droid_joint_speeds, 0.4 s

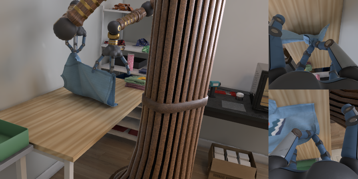R joints -2 65 -116 107 58 -75 -37, 323 175 1039, 0 0 -100, -91 40 0, 0, tips 0 -12 177, 115 0 177, 0 6 174, -116 0 177. L joints 81 41 -94 119 43 -109 -80, 531 343 1137, 0 1 -100, 36 93 1, 0, tips 0 11 177, 116 0 177, 0 -7 174, -128 0 172. Torso joints 678. Base. Camera -981 888 1427, 78 -54 -32, -54 -83 9

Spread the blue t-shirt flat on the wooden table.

[-0.08, 0.12, 0.19, 0.17, 0.15, -0.19, 0.11, 1.00, 0.000, 0.000, 0.000, 0.000, 0.000, 0.000, 0.000, 0.000, 0.000, 0.000, 0.000, 0.000, -0.05, 0.53, -0.03, 0.19, 0.53, 0.13, 0.38, 1.00, 0.000, 0.000, 0.000, 0.000, 0.000, 0.000, 0.000, 0.000, 0.000, 0.000, 0.000, 0.000, 0.001, 0.000, 0.000, 0.000]
